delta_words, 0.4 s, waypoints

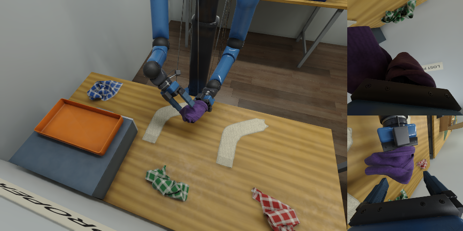R 27 657 471, 64 64 -43, 55 -77 -32, 94. L 70 701 444, -53 -3 -85, 72 -54 -43, 13. Base. Camera 885, -3 84 54, 100 4 0

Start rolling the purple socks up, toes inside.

R right 7 down 1 away 14 tipaway 0 L right 0 tipaway 0 open 1 B500500500
